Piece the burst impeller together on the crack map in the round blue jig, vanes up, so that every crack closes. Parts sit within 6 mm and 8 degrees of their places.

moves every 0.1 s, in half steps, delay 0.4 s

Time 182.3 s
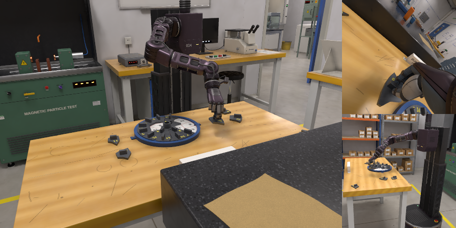C522 R539608505493600503513504401006t512531604i520548606m505549605r492534549l482534544e478544544

R464512512503514503500r500501499e491484500
R481516507e497490499
R490514502501504502500e504496498
R496510502e507496497
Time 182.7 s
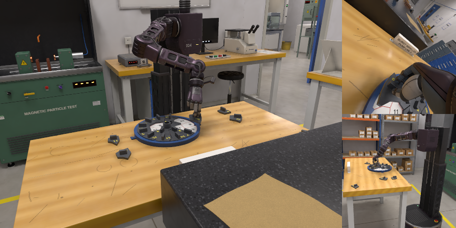C522 R518609511489599508489507401006t513531604i520548606m505549605r492535548l482535543e464537546

R501506502e505496497
Re504496498
hold
R502500504
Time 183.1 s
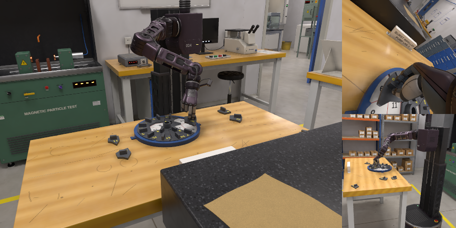C522 R515612512489599510485508401006t513531604i520548606m505549605r492535547l482535543e464536545

hold
hold
R502510504494500496500
R502522504489502494500
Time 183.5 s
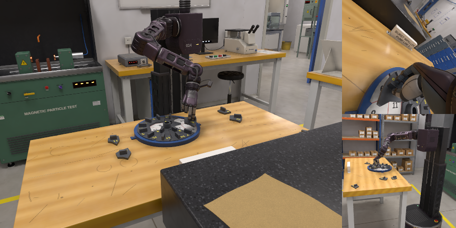C522 R516612512489599510485508401006t513531604i520548606m505549605r492535547l482535543e465535545

R500528504489502496500
R500524504
R501518502
R501512502
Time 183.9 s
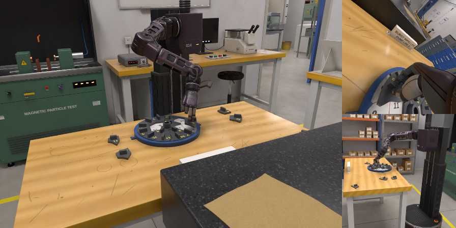C522 R516614512491599506485505401006t513531604i520548606m505549605r492535547l482535543e465537545

R500506500
R497500499
R497500499497500497500
R497502503492500493500
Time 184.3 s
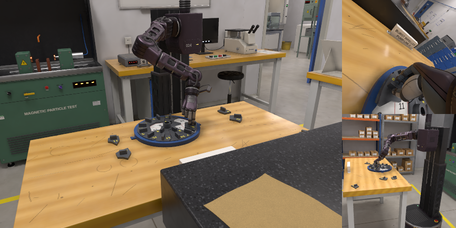C522 R516619512491600504484503401006t513531604i520548606m505549605r492535547l482535543e466539546

R496504506489500490500
R496506506486500489500
R500508504489500490500
R502510504492500493500t501508498i499495498m500496499r500501500
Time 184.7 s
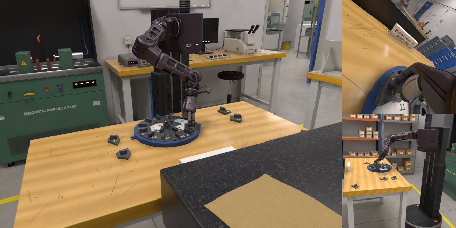C522 R515619512493600502485501401006t513531604i520548606m505549605r492535547l482535543e465540546

R503506501496500495500t500503499i500498499m500498499r500501500
Rt500499500i500501500m500501500r500499500
Rt500497500i500503500m500503500r500499500
Rt500496500i500505500m500505500
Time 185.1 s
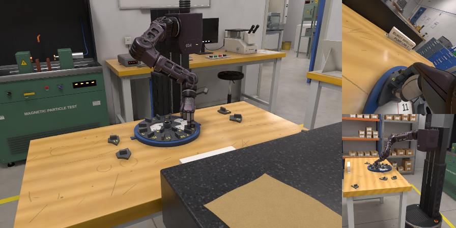C522 R515621512500600495484495401006t513531604i520549606m506550605r492536547l482535543e462542547

hold
Ri500504500m500502500r500500501l500499502
Ri500501500r500499505l500498504
Rt500499500r500499504l500499503
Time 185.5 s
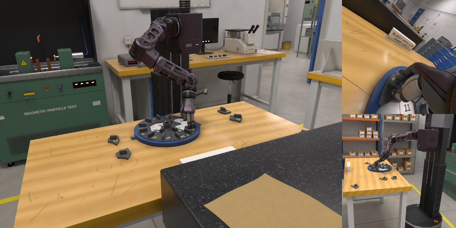C522 R515621512501600494484494401010t512528604i520551606m506551605r492535547l482535543e462542547

hold
Rr500500502l500500501
hold
Rr500500504l501499504
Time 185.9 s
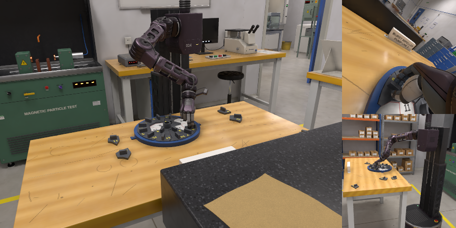C522 R515622512501600494484494401016t512526604i520555606m506554605r492534550l482533545e462542547

hold
R501490502
R501474502
R510460507e496478495
R522452514500502500500
R545460525t500495500i500504500m500504500
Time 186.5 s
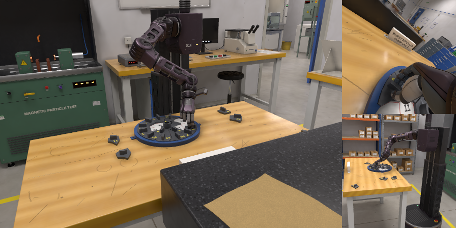C522 R515621512501600494484494401017t512525604i520554606m506554605r492534555l482532550e462542547

R568476537503504501500e563486479
R592492550503506501500e599476472
R608500558503506501500e635464473
R618502564503506503500e658462484
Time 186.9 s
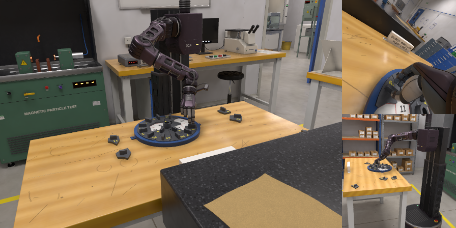C522 R517615513501600494484494401017t512525604i520554606m506554605r492534556l482532550e462539547

R621500565503508503500e661462500
R620500568503508501500e661470518
R622500569503508501500e648480533
R614502566503506501500e637486544
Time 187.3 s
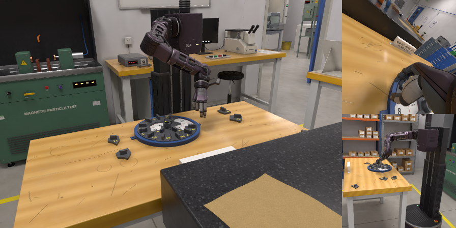C522 R536613523500600496480496402025t512520604i520558606m506558605r492534556l482532550e487533541

R602506558504506500500e610498546
R579510547503504501500e581512542
R556510531
R532516521500502500500
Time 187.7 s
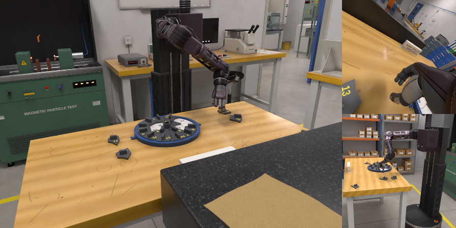C522 R559613535499600497475497403025t512520604i520558606m506558605r492534556l482532550e516529547

R516518510
R507516506
R503512503
hold
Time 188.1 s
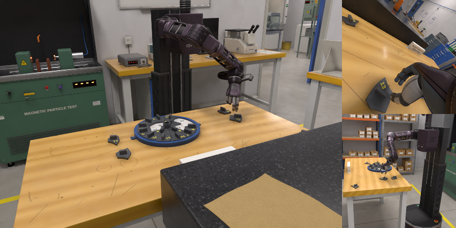C522 R573615543498600499473499404025t512520604i520558606m506558605r492534556l482532550e529532553

R499502503
hold
hold
hold
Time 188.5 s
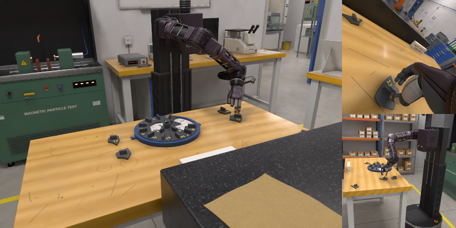C522 R575618544498600499472499404025t512520604i520558606m506558605r492534556l482532550e530534555

R499510503502500499500t501503500i500497500m500499500
R498520505503500497500t501507499i500495499m499497499r500500498l500501499
R497528503t500505500i500493499m500495500r499500500l500501500
R499526503t500504500i500494500
R499520503m500496500r500500501
R499512503t500503500i500496500m500495500l500499500
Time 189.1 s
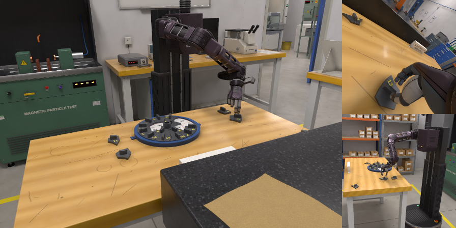C522 R575620544499600500472499404023t512522604i520557606m506558605r492534556l482532550e529536554

R501504502t500503500i500494500m500495500
Rt500504500i500497500m500496500
Rt500499500i500500499m500495500
Ri500501499m500495500
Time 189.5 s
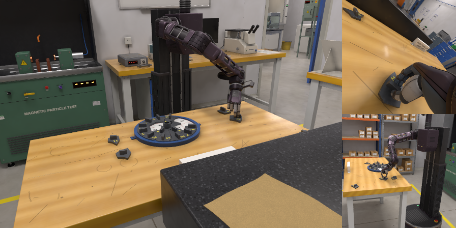C522 R575624544500600500472500404012t513526604i520550606m505552605r492534555l482533550e529539555

Rt500504499i499495499m500499499
Rt501511497i499493499m499498498r500500498l500501498
Rt501515495i499492498m499497497l501500498
R499494503500498500500t501513496r500500497l501500498
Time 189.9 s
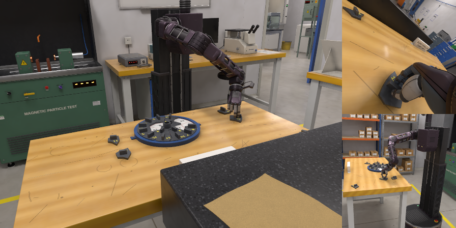C522 R575625544500600500472500404008t513528605i520548606m506548605r492534555l482532550e529539555

R499482503500492500500m500495498l501500498
R491466500500484500500r500500498e488460484
R478450499497476499500r500500498l500500498e472446473
R452444496497466499500e444436460
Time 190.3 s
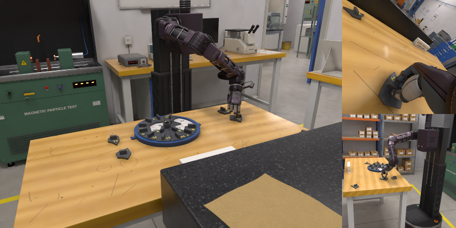C522 R575625544500600500472500404006t512529604i520546606m505548605r492534554l482533548e529539555

R424440493496454500500t502512496r500500498l500500498e419432454
R396450489495446498500
R375464487497442497500i498493497r500500498l500501498
R360482488498440496500e311484462
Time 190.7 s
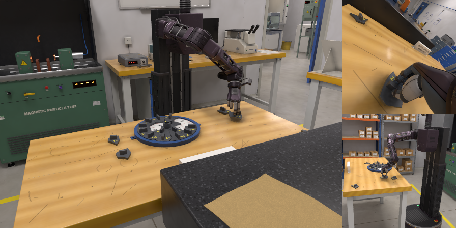C522 R573619544500600500481500402006t512529604i521546606m505548605r492534552l483533546e527533552

R355490488497440495500e265518483
R355494488497440493500t503512496r499501499l500501499
R357494487497440493500
R367496489497444493500
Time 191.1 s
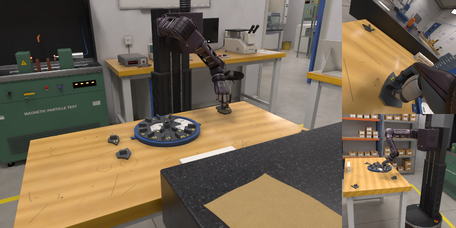C522 R555610542502600497515497401006t512529604i520546605m505548605r492534550l482533544e506521543

R381498491497448493500
R405500491497458495500r500501499l500501500
R432504492498468496500
R462508494499480498500
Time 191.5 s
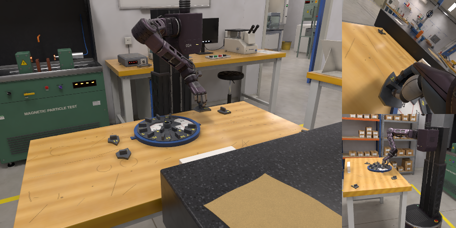C522 R527609539507600497553494415006t512529604i520546605m505548605r491534548l482534543e462522545

R481514498500490500500
R494516501500496500500
R498514501
R500510500
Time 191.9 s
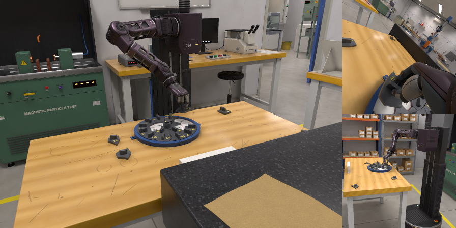C522 R506609537512599499576490436006t513529604i520546605m505548605r491535547l482535543e432525564

hold
hold
hold
hold
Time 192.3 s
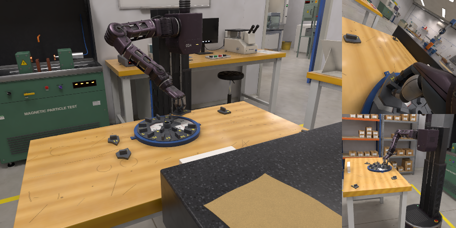C522 R505611537513599499578489439006t513529604i520546605m505548605r491535547l482535543e432526564

hold
R503498501
hold
R503500501
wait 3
R501512497500506496500
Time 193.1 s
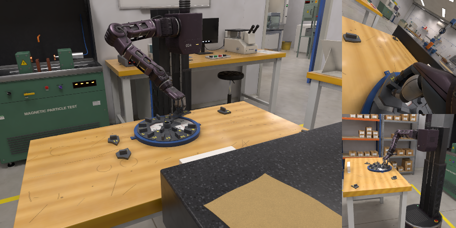C522 R505612537513599499578489438006t513529604i520546605m505548605r491535547l482535543e432527563

R502526495500512491500
R500532496500512491500
R502524499
R501516502e503516501
R501512502e499512503
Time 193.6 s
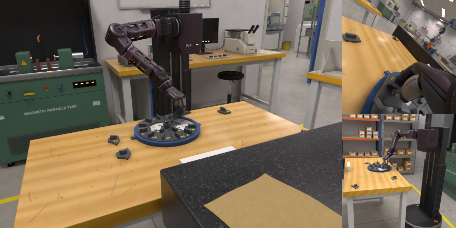C522 R505614536514599499576488436006t513529604i520546605m505548605r491535547l482535543e433529563

R496506500e494508507
R495500498t502512497i498492497r500501499
R497498499500500504500
R503502501501500511500
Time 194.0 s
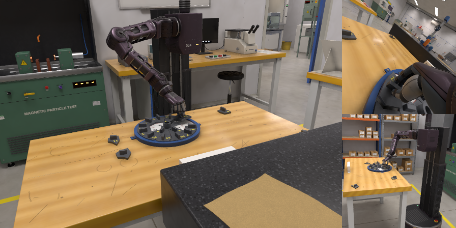C522 R505619536517598498573486433006t513529604i520546605m505548605r491535547l482535543e434532563

R505504502499500516500
R507506501499500518500e517502485
R507508501500500515500
R505510502501500513500t502509497i498494498m500497498
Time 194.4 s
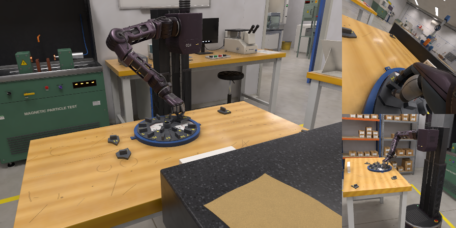C522 R504619535516599498574487433006t513528605i520546605m505547605r491536547l482536543e434532562

R503506503t501503499i499498499m500499499
Rt500499500i500501500m500501500
Rt500497500i501503500m500503500
R503500501t500495500i500505500m500505500
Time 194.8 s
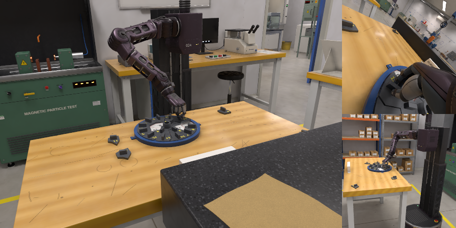C522 R505621535506600498574494433006t513528605i520546605m505547605r491536547l482536543e436532560

Rt500495500i500507500m500505500r500499504l500498502
Rt500498500i500505500r500499503l500499502
Rt500501500r500498506l500499503
Rr500500503
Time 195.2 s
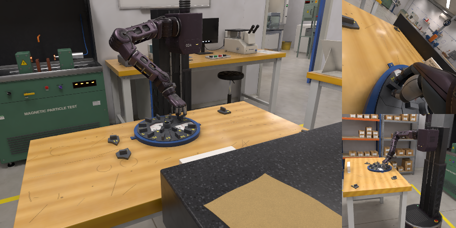C522 R505622536503600499574497433009t512527605i520548606m506549605r491536547l482536543e438532559

Rr500501503l501498503
Rr500500502l501498503
Rr500500502l501499503
hold
